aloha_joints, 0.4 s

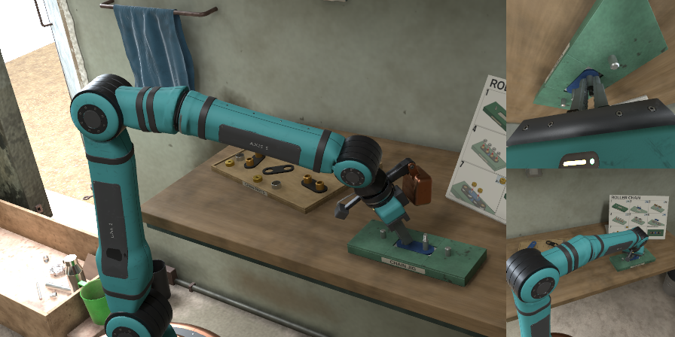R joints 56 1 106 16 53 -39, 480 -528 904, 37 -16 -92, 40 92 0, 11. Camera -495 -1451 1809, 49 74 -46, 78 -61 -14
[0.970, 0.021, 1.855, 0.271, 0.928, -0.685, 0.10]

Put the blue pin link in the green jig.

[0.971, 0.023, 1.855, 0.271, 0.929, -0.686, 0.20]
